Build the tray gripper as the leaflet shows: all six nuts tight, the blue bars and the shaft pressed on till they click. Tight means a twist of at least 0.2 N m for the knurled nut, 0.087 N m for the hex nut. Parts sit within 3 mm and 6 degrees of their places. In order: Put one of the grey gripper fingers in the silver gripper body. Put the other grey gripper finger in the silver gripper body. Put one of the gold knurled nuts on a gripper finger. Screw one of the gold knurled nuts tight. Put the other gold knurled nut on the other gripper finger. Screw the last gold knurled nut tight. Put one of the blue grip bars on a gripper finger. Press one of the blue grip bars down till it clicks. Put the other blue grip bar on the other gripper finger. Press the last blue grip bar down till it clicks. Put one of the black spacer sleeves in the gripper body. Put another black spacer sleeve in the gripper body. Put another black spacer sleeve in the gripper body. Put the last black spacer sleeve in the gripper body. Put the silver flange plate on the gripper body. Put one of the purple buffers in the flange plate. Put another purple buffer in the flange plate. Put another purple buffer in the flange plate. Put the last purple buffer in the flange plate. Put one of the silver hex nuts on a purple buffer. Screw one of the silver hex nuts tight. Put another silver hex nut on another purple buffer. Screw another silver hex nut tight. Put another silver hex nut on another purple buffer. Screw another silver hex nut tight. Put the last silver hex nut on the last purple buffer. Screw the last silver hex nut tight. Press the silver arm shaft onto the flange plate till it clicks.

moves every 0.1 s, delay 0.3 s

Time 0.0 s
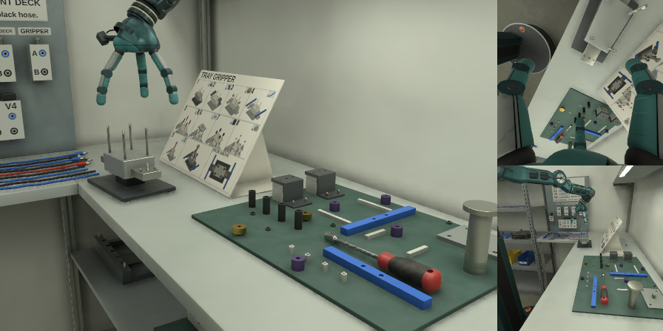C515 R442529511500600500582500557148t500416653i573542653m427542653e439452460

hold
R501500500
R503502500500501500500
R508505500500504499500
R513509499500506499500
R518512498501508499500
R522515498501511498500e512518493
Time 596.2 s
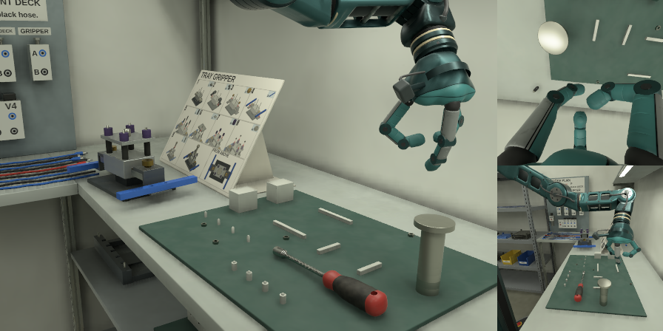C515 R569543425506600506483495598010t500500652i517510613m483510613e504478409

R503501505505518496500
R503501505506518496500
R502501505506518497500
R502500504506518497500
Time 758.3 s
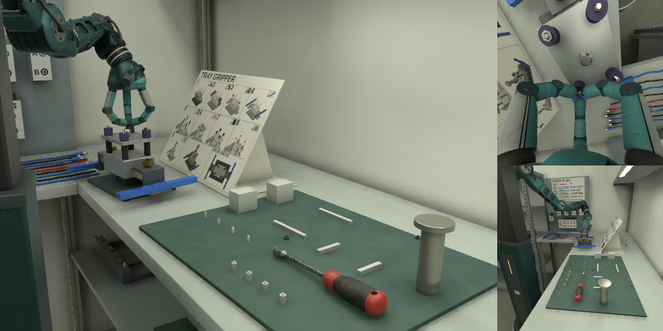C515 R426552551500600499401500515013t500485636i513507636m487507636e399496488

R501500499501443500500
R501500500501458500500
R501500500501480500500
hold
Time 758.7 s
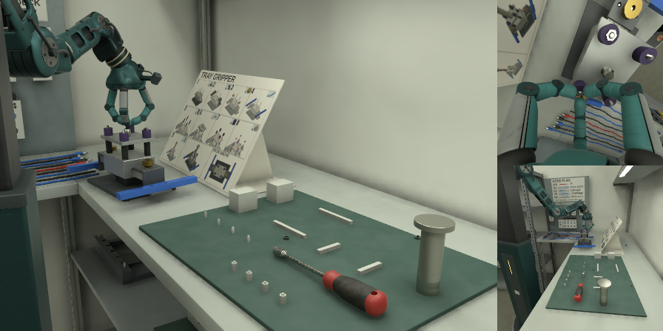C515 R426552550500600499423500436013t500485637i513507636m487507636e400506476

hold
hold
hold
hold
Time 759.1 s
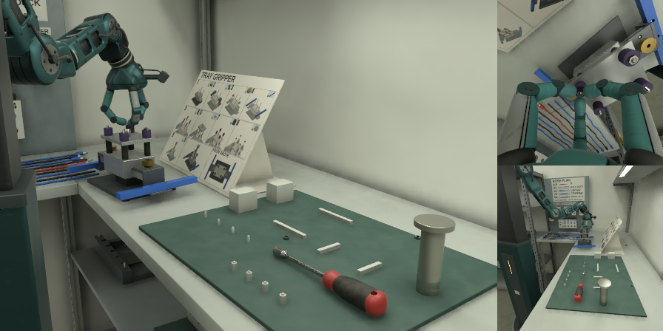C515 R426552550501600500452501412013t500485637i513507636m487507636e402508472

R500500499
R500501499499500500500
hold
hold
hold
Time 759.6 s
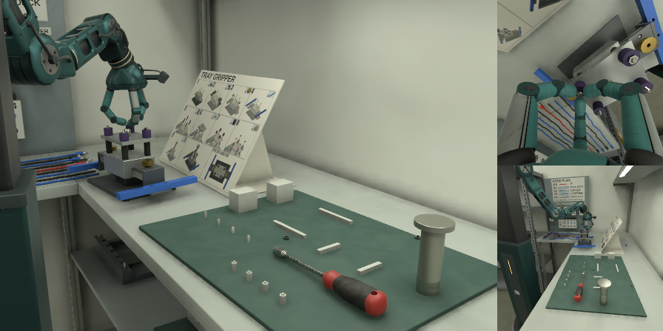C515 R426552550500600500452500412013t500485637i513507636m487507636e402508472

hold
Rt500501500i499500500m501499500
Rt500505500i496498500m504497500
hold
R500500500500501500500t500505500i496498500m504497500
Rt500499500m501500500
R500500500500504500500t500502498i497499498m503498498
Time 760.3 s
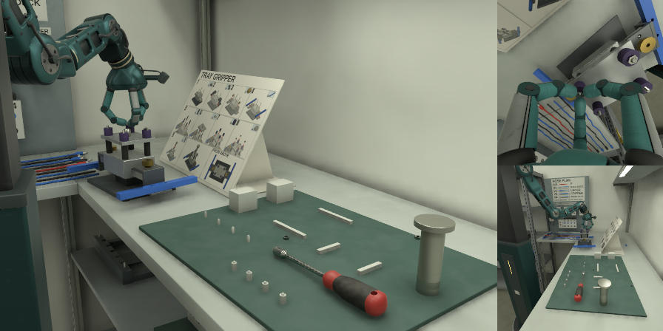C515 R426552550500600500452500412011t500486637i512507636m488507637e402508472

R499501499500523500500t500503497i496498496m505497496
R499501500500544500500
R500501500500555500500
R500500500500558500500i497498498
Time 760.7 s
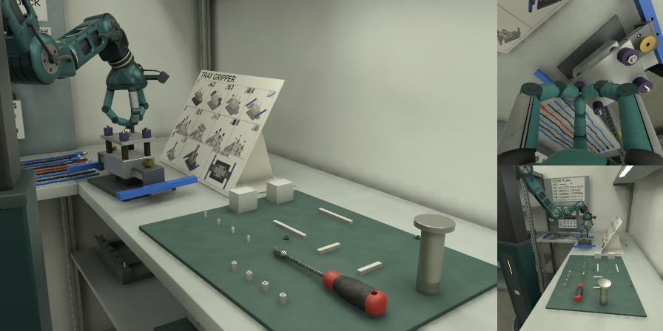C515 R426552550501600500450500414006t500488637i510506637m490506637e402507472

R500500500500559499500
R500500500500559499500
R500501500500559500500
R500501500500558500500
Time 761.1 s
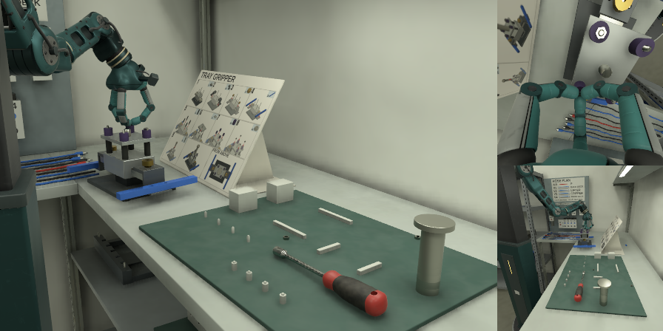C515 R426552550500600500406500467005t500488636i509505636m491505637e399503480

R500500500499551500500
R500500500499543500500
R500501500500537500500
R500500499500524500500
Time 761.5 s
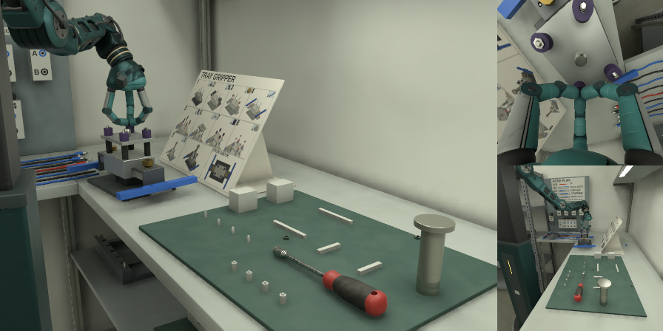C515 R426552550500600501412500548005t500489636i509505636m491505637e401490493

hold
hold
hold
Rt500501499i499499499m502498498
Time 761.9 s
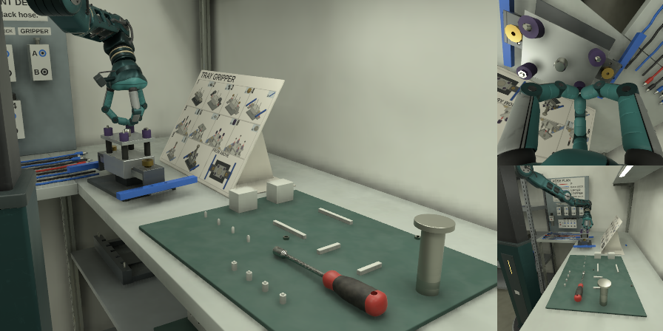C515 R426552550501600500448500585005t500489636i509505636m491505637e405475503

R500501499500497500500t500500499i499500500m501500500
R500502500500484500500t500499500i501501500m499500500
R500501500500470500500t500498500i502501500m498501500
R500501499500461500500t500497500i503501500m497502500
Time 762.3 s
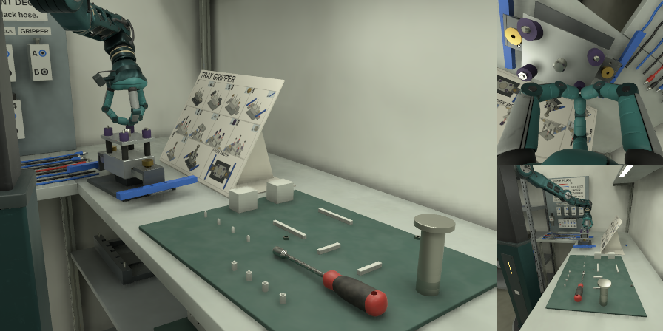C515 R426552550500600500448500586005t500489636i509505636m491505637e405475503

R499501500500453500500
R499501500500446500500t500498500m498501500
R500500500500442500500
R500500499501441499500
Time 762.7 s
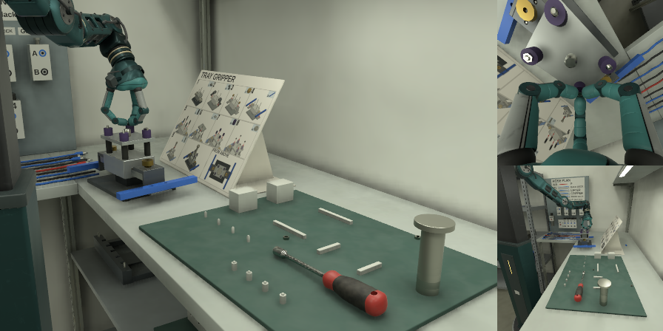C515 R426552550500600500417500556010t500487635i511506636m488507637e402486497

R501500499501441500500
R501500499500442500500
R501500500500442500500
R501500500501446500500t500500501i501500500
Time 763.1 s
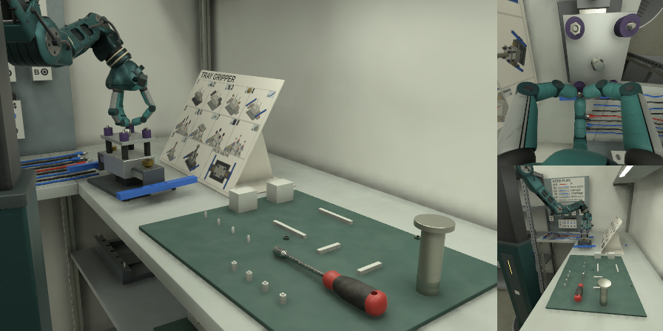C515 R426552550500600499403500477012t500486635i512507636m487507636e399500483

R501499501501465500500
R500499500501486500500
R500500500
Ri500500501
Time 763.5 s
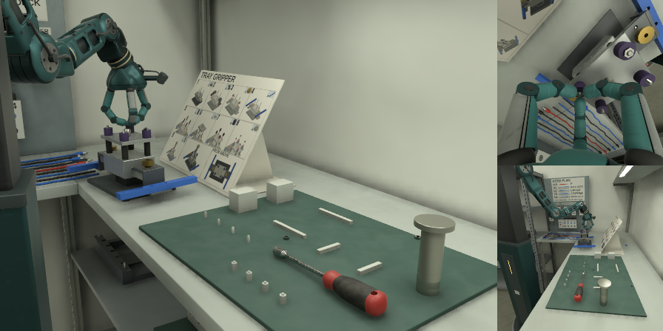C515 R426552550501600499447500415013t500485636i512507636m487507636e401507473

Rt500503500i498499501m502499500
Rt500505500i496498500m504497500
Ri496497500
Rt500505500i495497500m504497500
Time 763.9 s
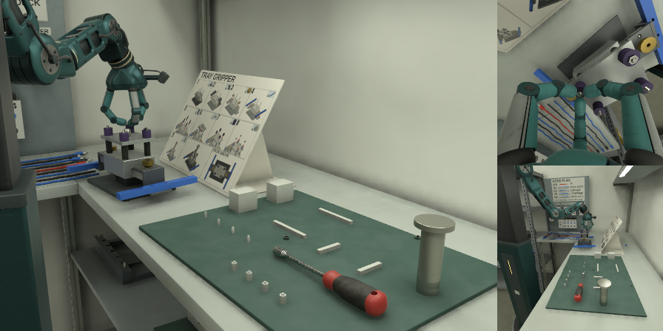C515 R426552550501600500452500413013t500485636i513507636m487507636e402508472

Rt500500499i499500499m501499499
Rt500503497i496498496m505497496
hold
Rt500504498i495497497m505497497
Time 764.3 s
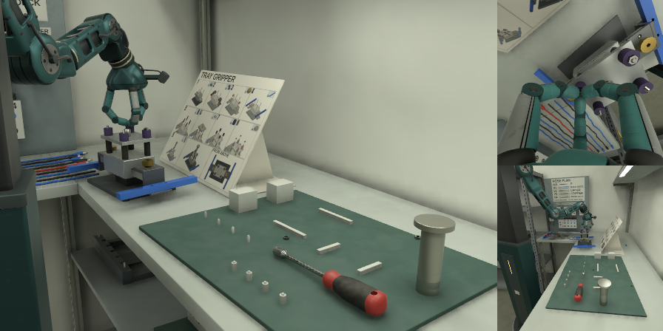C515 R426552550501600500451500413006t500490637i510506638m490506637e402508472

hold
Rt500504498
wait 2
R499501500500501500500
R499501500500507500500
R500501500500514500500
R500501500500517500500
R500501500500518500500
